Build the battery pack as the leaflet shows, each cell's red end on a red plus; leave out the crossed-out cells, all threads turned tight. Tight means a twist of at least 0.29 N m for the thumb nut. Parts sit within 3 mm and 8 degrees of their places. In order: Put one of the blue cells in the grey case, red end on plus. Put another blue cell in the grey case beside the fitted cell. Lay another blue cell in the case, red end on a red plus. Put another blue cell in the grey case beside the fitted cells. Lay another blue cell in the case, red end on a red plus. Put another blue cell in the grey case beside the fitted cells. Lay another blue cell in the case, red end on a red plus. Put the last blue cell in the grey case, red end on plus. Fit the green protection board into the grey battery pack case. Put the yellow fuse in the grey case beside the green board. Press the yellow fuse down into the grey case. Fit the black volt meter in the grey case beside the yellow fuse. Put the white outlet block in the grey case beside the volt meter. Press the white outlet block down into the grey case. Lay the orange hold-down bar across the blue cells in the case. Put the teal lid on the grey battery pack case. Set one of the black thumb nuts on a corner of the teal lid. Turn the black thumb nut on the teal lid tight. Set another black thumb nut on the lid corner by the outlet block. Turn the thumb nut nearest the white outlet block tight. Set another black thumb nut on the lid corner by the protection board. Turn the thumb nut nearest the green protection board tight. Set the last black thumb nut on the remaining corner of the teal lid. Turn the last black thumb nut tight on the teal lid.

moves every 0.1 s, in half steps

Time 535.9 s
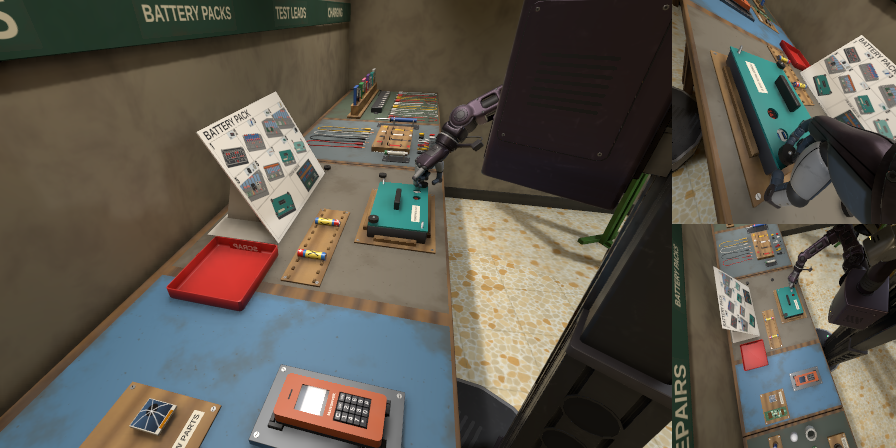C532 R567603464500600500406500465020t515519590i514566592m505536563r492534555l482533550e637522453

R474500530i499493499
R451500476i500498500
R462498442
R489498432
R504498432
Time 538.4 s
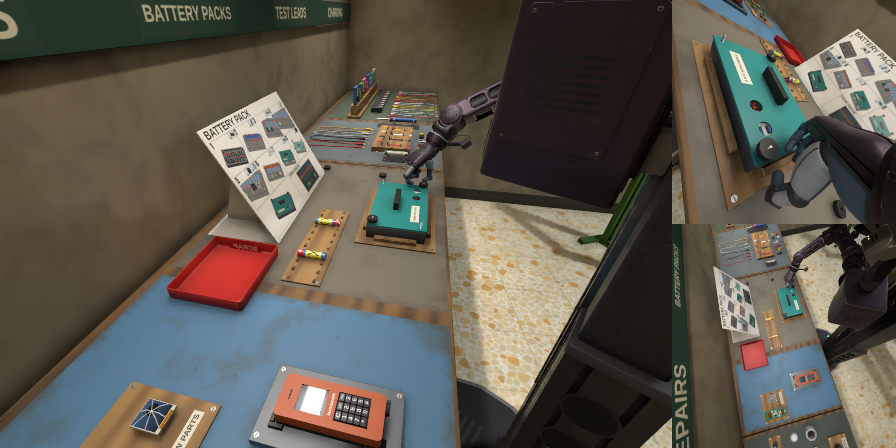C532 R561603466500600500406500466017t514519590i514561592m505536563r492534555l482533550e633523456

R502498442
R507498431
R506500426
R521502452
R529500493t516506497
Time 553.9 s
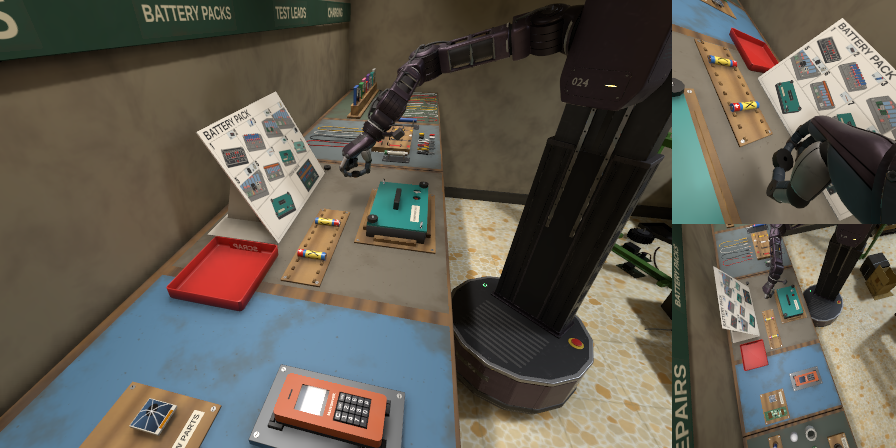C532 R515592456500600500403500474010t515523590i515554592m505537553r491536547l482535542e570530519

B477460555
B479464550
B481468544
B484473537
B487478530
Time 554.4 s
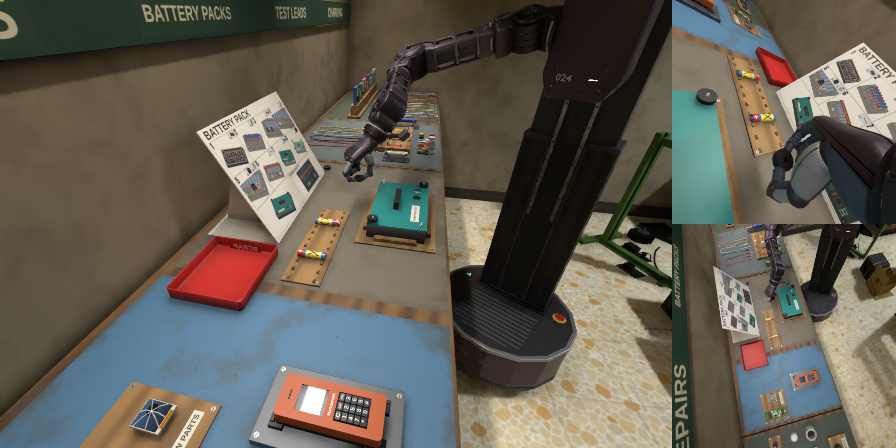C532 R517592450500600500409500459010t515523590i515554592m505537553r491536547l482535542e560530521

B489483524
B492488518
B496493510
hold
hold
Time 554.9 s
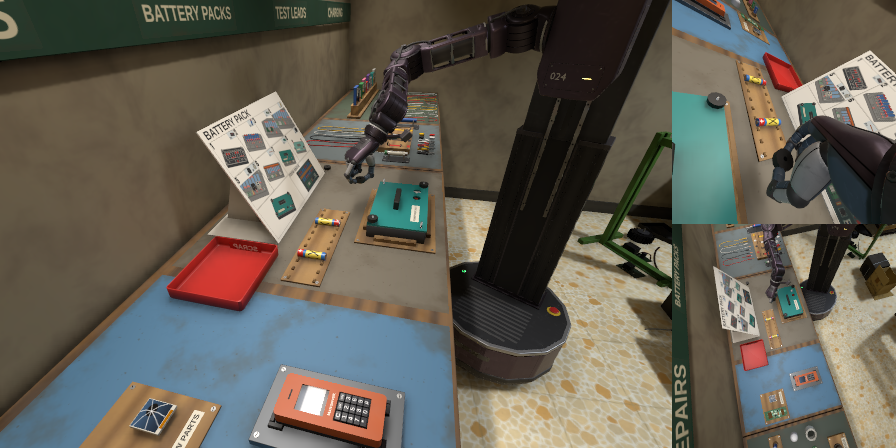C532 R517592448500600500411500454010t515523590i515554592m505537553r491536547l482535542e557530521

hold
R502498501
hold
Rt499507497i502488493
hold
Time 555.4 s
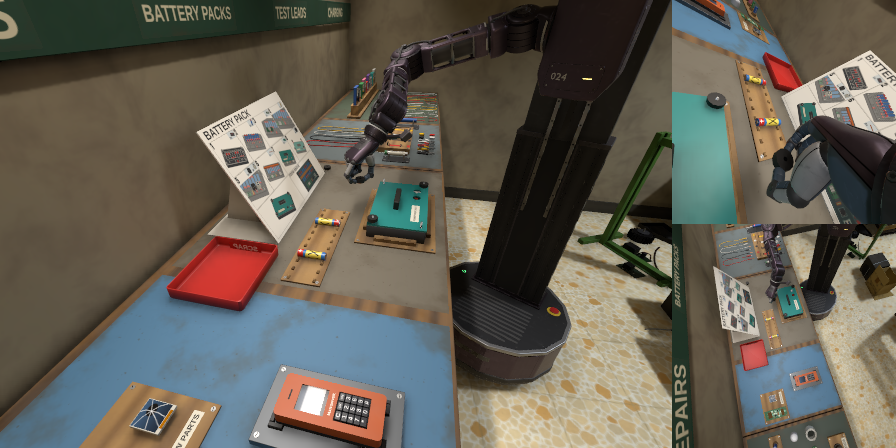C532 R517592448500600500411500455010t515523590i515554592m505537553r491536547l482535542e557530521

hold
R524492476500488500500
R546488450500474500500
R568490425500462500500
R579496410500456500500
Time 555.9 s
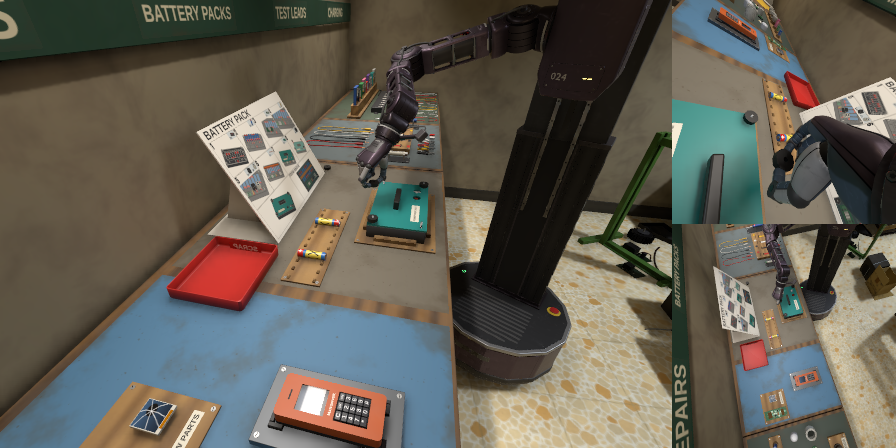C532 R527591437500600500422500438010t514523591i515554591m505537553r491536547l482535542e557531518

R587498403500454500500
R588498401500452500500e500508436
R584500408500454500500e502504435
R573502419499460502500e505506439
R558514438498468499500
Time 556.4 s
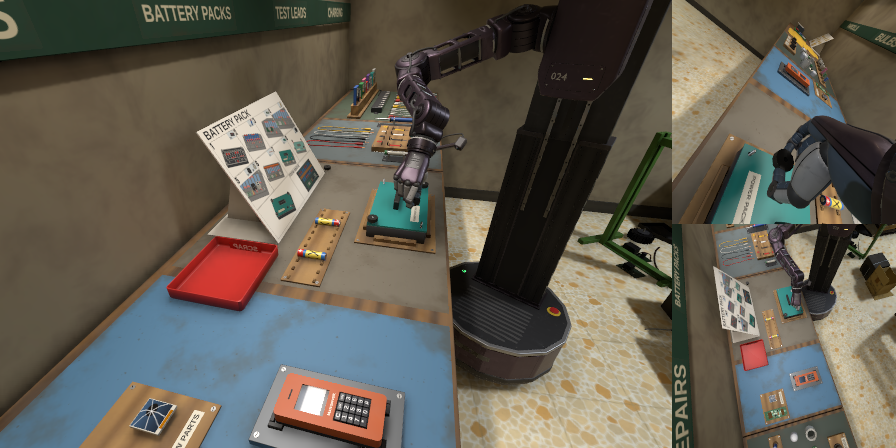C532 R548592413499600500452500412010t514523591i515554591m505537553r491536547l482535542e557533501

R541522457498476499500
R522518479
R510506493500496500500
hold
hold
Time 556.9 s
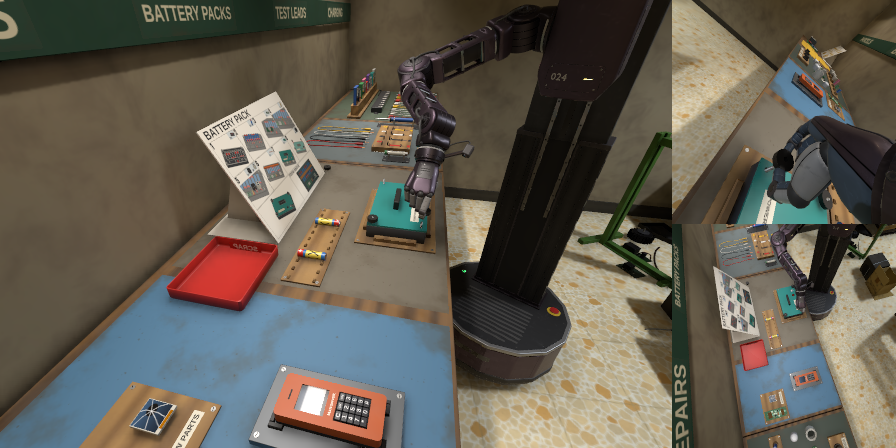C532 R551595409500600500459500409010t514523591i515554591m505537553r491536547l482535542e558535496

R499506502
R497514501
R497518501
R500518500
R502514501
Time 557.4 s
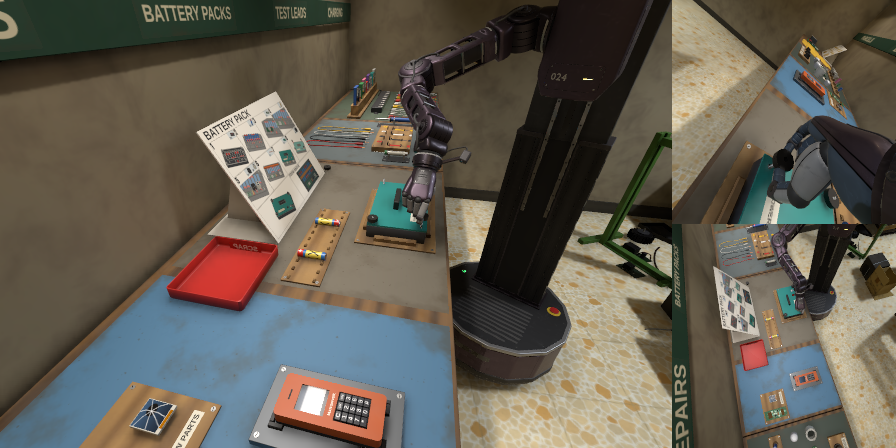C532 R551599409500600500459500409010t514523591i515554591m505537553r491536547l482535542e559537496

R502508501
R502506501
R503506499
R503504499
hold
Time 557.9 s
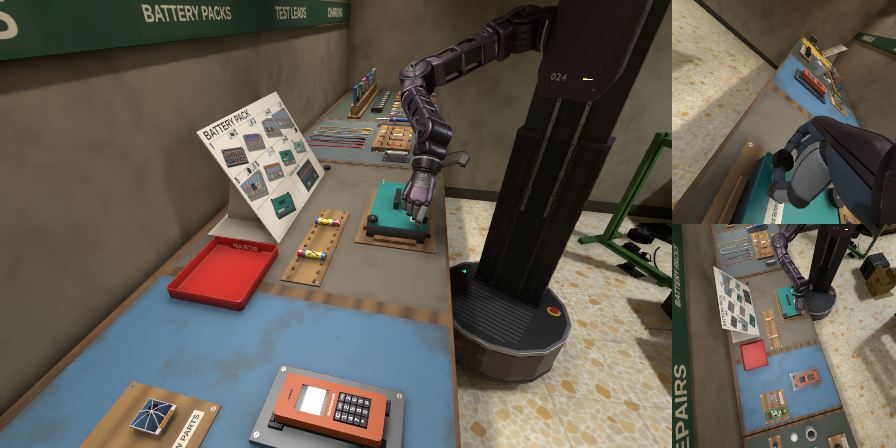C532 R550600409500600500459500409010t514523591i515554591m505537553r491536547l482535542e560538496

hold
R504502500t500506498i501491497
R504506500t500502499i500497499
R503506499t500499500i500501500
R504506500t500497500i500503499
R516506498t499495500i500503499
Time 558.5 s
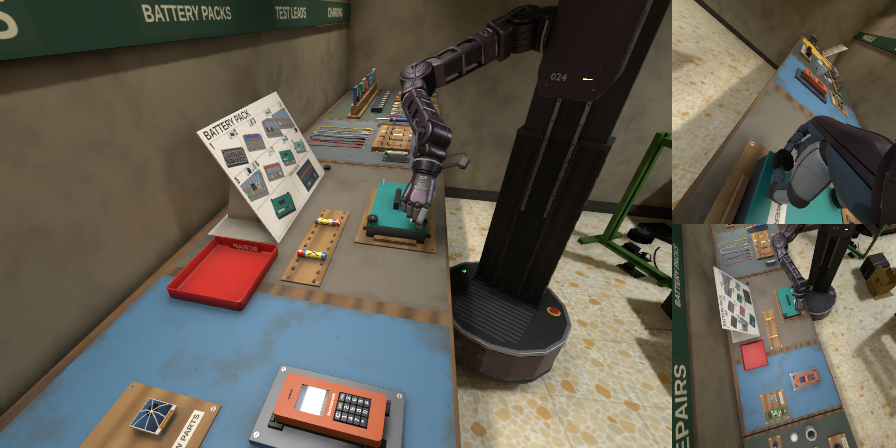C532 R551602409500600500459500409013t514521591i514556592m505537553r491536547l482535542e560539495

R528506495
R533502495499500502500t500499500
R528500501i499502500m500499503r500500501l500499501
R499500517m500500505r500498505l500498504
R466500533m500500505r500499504l500499503
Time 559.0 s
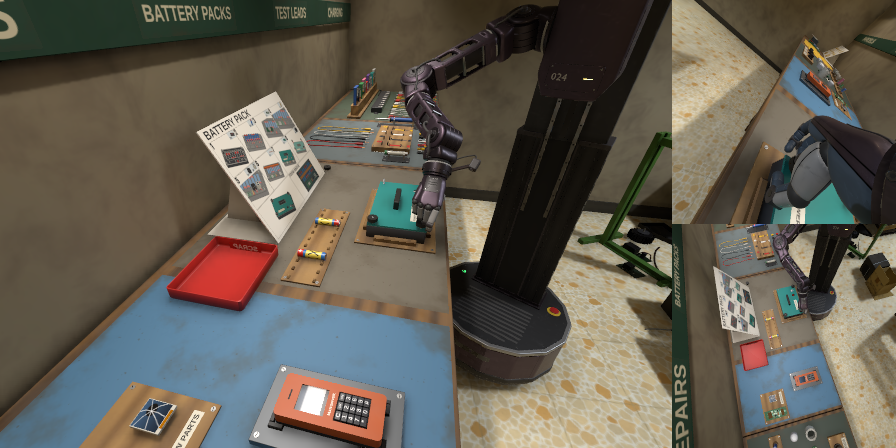C532 R556603410500600500459500409017t514518591i514559591m505537555r491535548l481534544e561541496

R448498547i500501500m500500505r500500504l501499505e485478539
R443500549502502501500m500500504r500500504
R459500508i500493499r500499503l501499503
R484498453m500500502r500499502
R517498431i500499500r500500501l500500501
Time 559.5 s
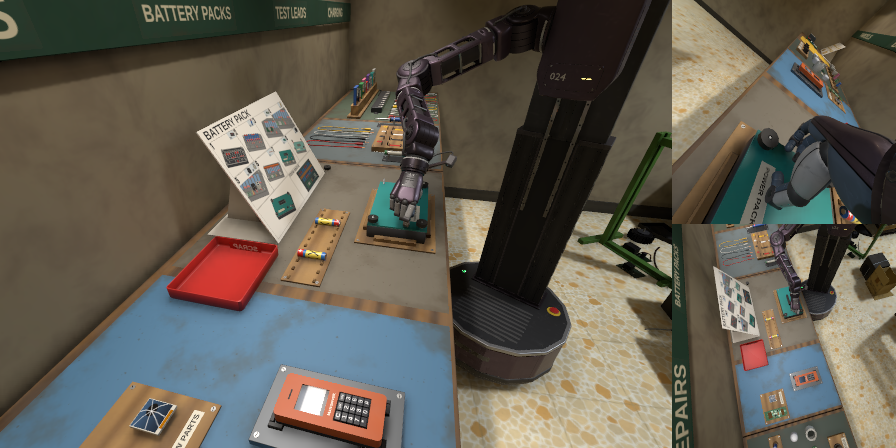C532 R545603413500600500459500409017t514518591i514560592m505537561r491534554l482533549e559538497

R544500445r500500501l500500501
R552498457i500501500
R557496460
R553498489t510503498
R532500525t510506497
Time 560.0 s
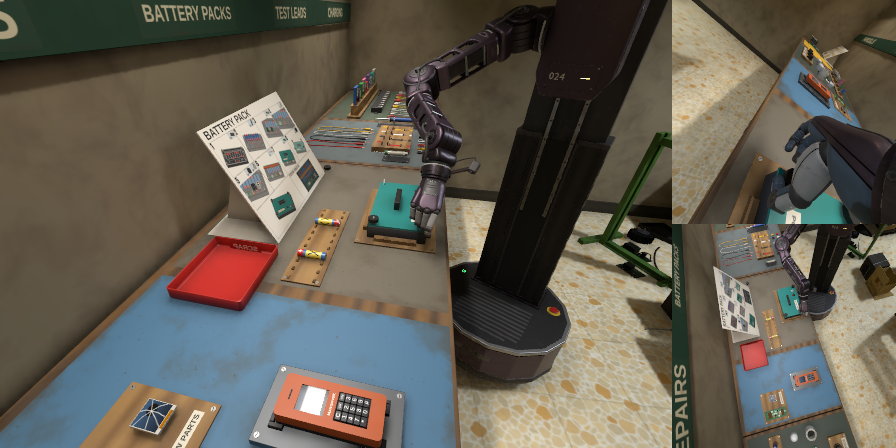C532 R556602404500600500459500409019t513517591i514560592m505537562r491534555l482533550e562541490

R489502554t503502499e484490556
R460498555t499500500e483480547
R449498552
R447500546
R463500505i500492498
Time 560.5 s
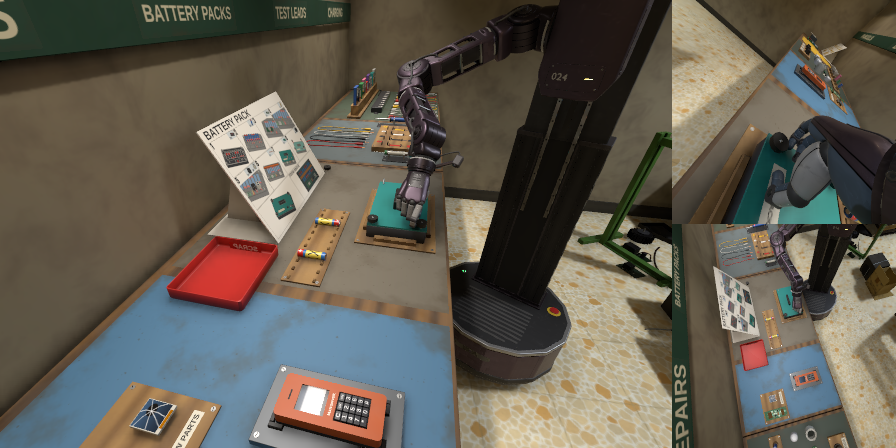C532 R548603416500600500459500409018t514519590i514562592m505537562r491534555l482533550e559538502

R484498453i500497499
R517498433
R542500444i500501500
R553498456
R557496460
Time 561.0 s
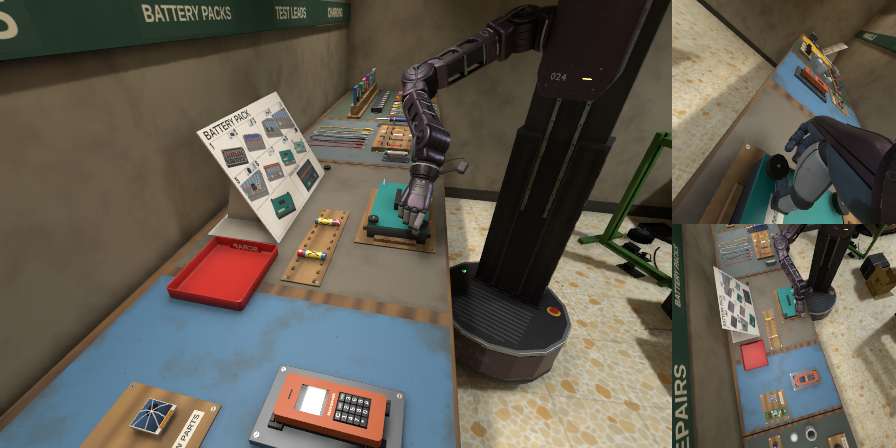C532 R549603407500600501458501409018t508517591i514560591m505537562r491534555l482533550e561539491

R555498489t510503499e503506499
R536498523t512506498e491498535
R490502552t503502499
R459500554t499500500
R448498553
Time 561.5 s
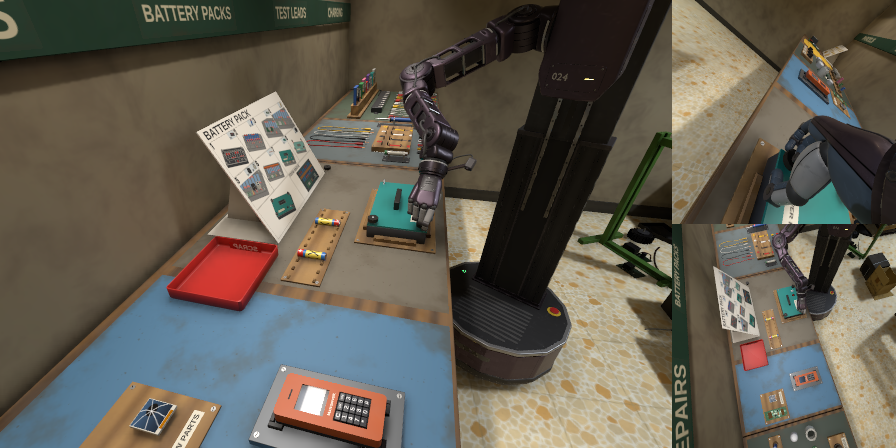C532 R553603411500600499459499409018t515519590i514563592m505537562r491534555l482533550e560539497

R447500546
R463500503i500493499
R484498451
R517498433i500499500
R543500447
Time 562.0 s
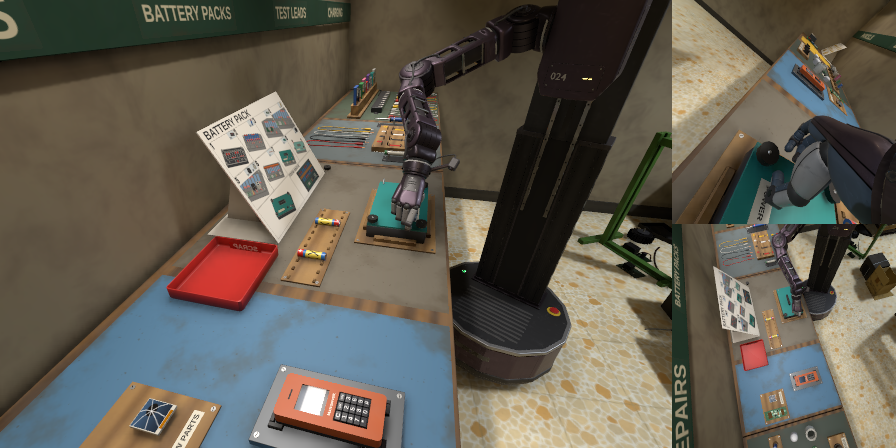C532 R546603409500600500459500409017t514519590i514560591m505537562r491534555l482533550e560538494

R554498456i500501500e513508462
R557496460
R553496489t510502499
R533498524t511506497
R492504553t503502499
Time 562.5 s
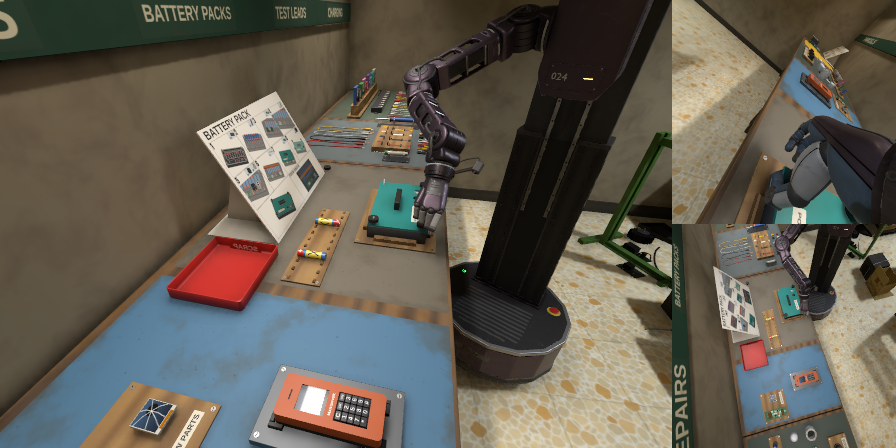C532 R557603406500600500459500409017t515518590i514561591m505537562r491534555l482533550e561540492

R460500555t499500500
R448498553
R446500548
R463500505i500492499
R484498451i500497500e506496448
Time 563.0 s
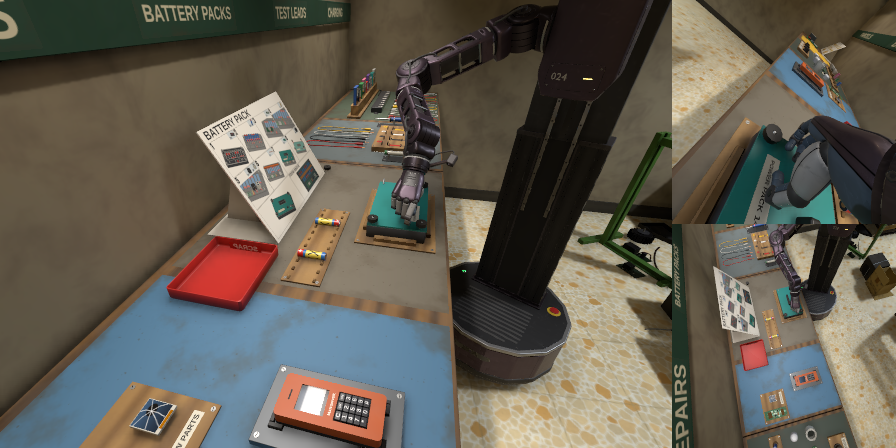C532 R546603416500600500459500409018t514518590i514561591m505537562r491534555l482533550e559538501

R517498431i500499500e511500437
R542498444i500501500
R552498457
R557496460
R553496489t510503499
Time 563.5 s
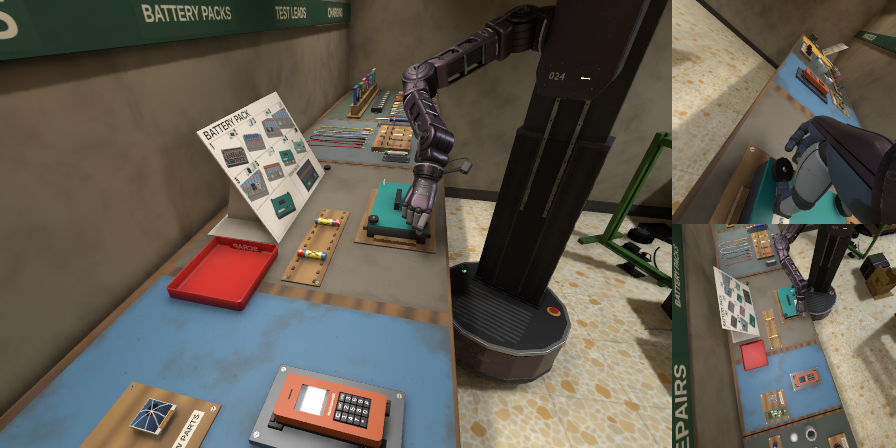C532 R552603406500600500458500409022t507514592i514560591m505537562r491534555l482533550e561539490

R533498524t510506498
R492504553t502502499
R460500556t499500500
R446498553
R446500553e486478542
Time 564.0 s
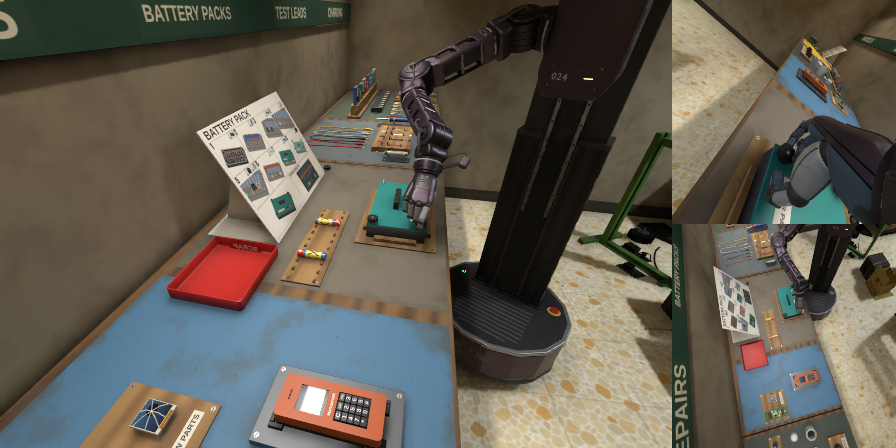C532 R550603413500600500459500409020t514519590i514567593m505537562r491534555l482533550e559538499

R468500538i500492498
R489496515i500497499
Ri500499500
hold
hold
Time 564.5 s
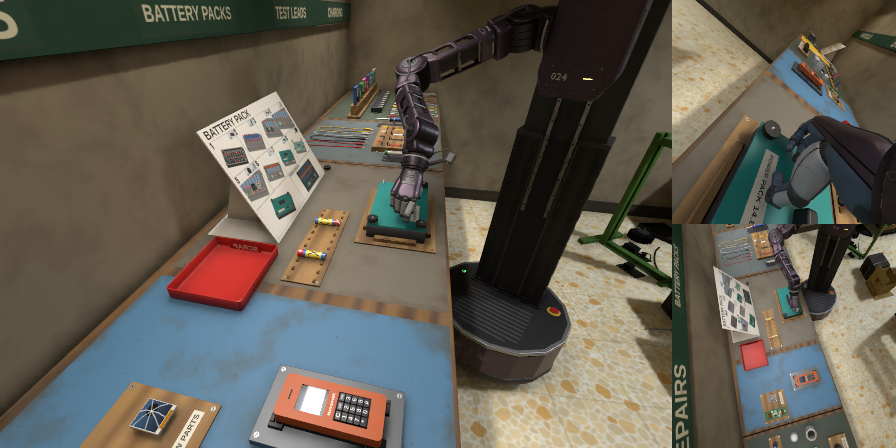C532 R546603419500600500459500409017t514519590i514560591m505537562r491534555l482533550e558536503

Ri500501500
R499498482
R495500447
R507500431
R533498440
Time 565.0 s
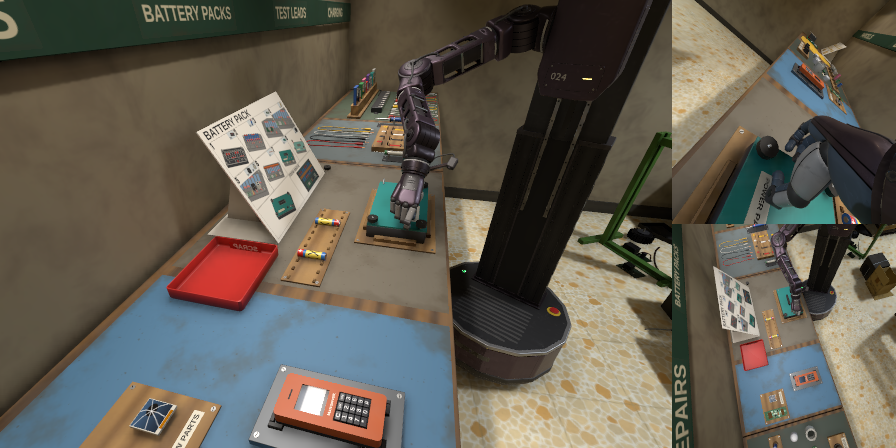C532 R545603410500600500459500409017t514519590i514561591m505537562r491534555l482533550e559537495

R551498455
R555498455
R557496471t507501500
R550496507t512504499
R513502541t507504498e487494549
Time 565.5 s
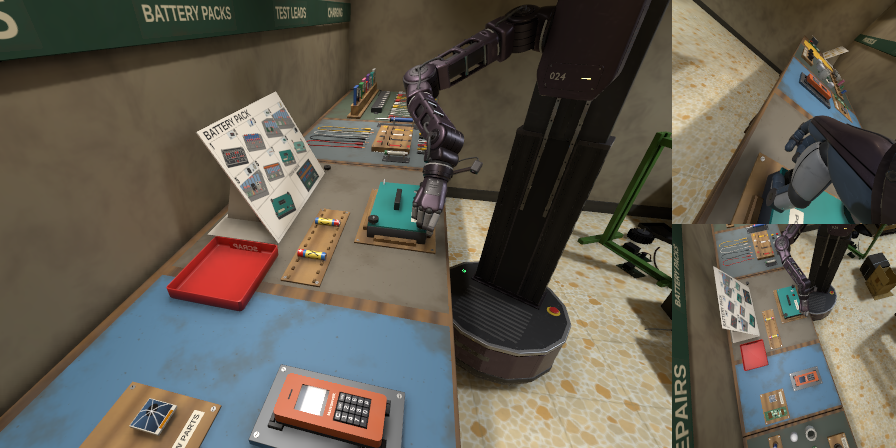C532 R556602404500600499459499409019t512517591i514561591m505537562r491534555l482533550e562540491

R473502556t501501499e484486552
R450498554t499500500e484482545
R445500554i500499500e487484544
R454502530i500494499e493488521
R475498473e503496469
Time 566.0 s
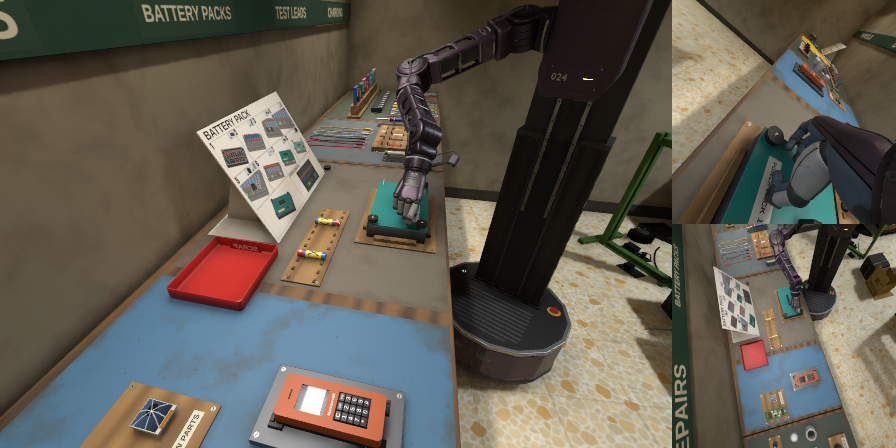C532 R546603417500600500459500409018t514519590i514561592m505537562r491534555l482533550e558536501

R502498437
R532498438
R550498452
R555498455t501501500
R555496474t507504499
